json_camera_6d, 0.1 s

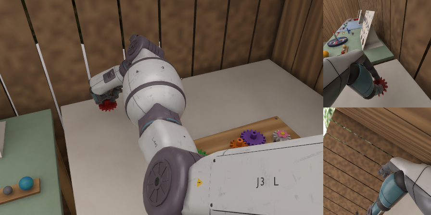R 475 -193 745, -99 -14 6, 13 -66 74, 119, tips 21 -14 152, 30 130 154, 6 130 155. L -187 -28 955, -11 50 86, 94 -23 26, 5, tips 22 -39 153, 25 -73 155, 9 -55 79. Camera 667, -2 -79 -62
{"right": {"position": [0.475, -0.193, 0.745], "rotation": [0.065, -0.738, -0.672, 0.134, -0.661, 0.739], "gripper": 0.119, "thumb": [0.021, -0.014, 0.152], "index": [0.030, 0.130, 0.154], "middle": [0.006, 0.130, 0.155]}, "left": {"position": [-0.187, -0.028, 0.955], "rotation": [-0.328, -0.835, 0.441, 0.938, -0.231, 0.259], "gripper": 0.005, "thumb": [0.022, -0.039, 0.153], "index": [0.025, -0.073, 0.155], "middle": [0.009, -0.055, 0.079]}}

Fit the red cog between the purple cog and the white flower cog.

{"right": {"position": [0.475, -0.194, 0.745], "rotation": [0.064, -0.737, -0.672, 0.134, -0.661, 0.738], "gripper": 0.119, "thumb": [0.021, -0.013, 0.152], "index": [0.030, 0.130, 0.154], "middle": [0.006, 0.130, 0.155]}, "left": {"position": [-0.133, -0.021, 0.942], "rotation": [-0.270, -0.846, 0.460, 0.959, -0.197, 0.202], "gripper": 0.000, "thumb": [0.023, -0.049, 0.150], "index": [0.026, -0.063, 0.152], "middle": [0.009, -0.055, 0.079]}}
